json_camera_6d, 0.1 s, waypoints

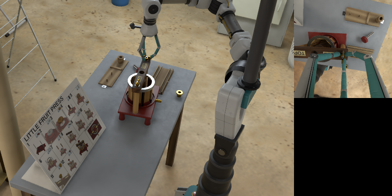R -2 -203 1957, -8 75 66, 62 -48 61, 17, tips 0 -18 198, 12 4 198, -10 10 198. Base. Camera 1378, 7 -75 -66
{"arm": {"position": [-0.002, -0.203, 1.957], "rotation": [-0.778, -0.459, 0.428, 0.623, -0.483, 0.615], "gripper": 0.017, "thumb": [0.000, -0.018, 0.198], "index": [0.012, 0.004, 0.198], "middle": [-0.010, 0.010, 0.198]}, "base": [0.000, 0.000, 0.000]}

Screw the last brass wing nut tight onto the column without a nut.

{"arm": {"position": [-0.003, -0.201, 1.955], "rotation": [-0.732, -0.491, 0.472, 0.677, -0.448, 0.584], "gripper": 0.002, "thumb": [0.000, -0.018, 0.198], "index": [0.005, 0.004, 0.196], "middle": [-0.008, 0.004, 0.196]}, "base": [0.000, 0.000, -0.001]}
